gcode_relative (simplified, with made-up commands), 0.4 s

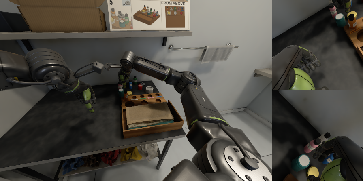R 587 -265 115, 0 0 -100, 98 -21 0, 36, tips 15 21 124, 24 72 126, 6 72 125, -10 40 66, -22 39 60. L 439 -46 160, -16 -6 -99, -96 25 14, 46, tips 15 -16 124, 21 -77 125, 4 -78 125, -13 -78 122, -28 -80 109. Base. Head -33 35. Camera 95 -50 444, 68 -45 -58, -55 -84 0

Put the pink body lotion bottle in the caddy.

T1 G91 G1 X56.2 Y-8.2 Z-3.6 A-0.2 B0.2 C0.1 S35.9
T2 G91 G1 X0.0 Y0.0 Z0.0 A0.0 B0.0 C0.0 S46.2
